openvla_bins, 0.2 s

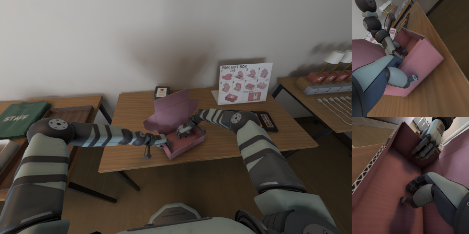R 48 129 811, -1 70 72, -99 9 -10, 24, tips 13 21 105, 18 58 105, 3 57 105, -11 58 102. L -74 173 739, 8 60 79, -86 45 -26, 4, tips 14 -34 103, 21 -50 105, 4 -50 104, -11 -51 101. Base. Camera 1519, 0 -65 -76

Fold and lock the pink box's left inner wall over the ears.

128 128 128 128 128 128 82 128 128 128 128 128 128 128 129 129 128 128 128 129 133 135 127 126 128 0 126 136 133 128 124 130 128 126 129 129 126 129 128 128 128
